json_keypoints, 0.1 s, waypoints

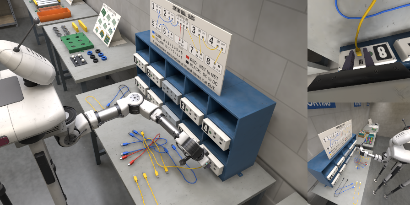R 825 -345 83, 52 -1 -85, 2 100 0, 28. Base. Camera 153 -964 1173, 39 68 -62, 87 -50 0
{"arm": {"points": [761.9, -343.6, 185.6, 824.4, -368.9, 83.5, 825.2, -321.2, 83.3]}, "base": [0.0, 0.0, 0.000]}

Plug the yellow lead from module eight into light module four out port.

{"arm": {"points": [751.1, -343.1, 195.7, 813.5, -368.3, 93.5, 814.2, -320.7, 93.3]}, "base": [0.7, -0.5, 0.001]}
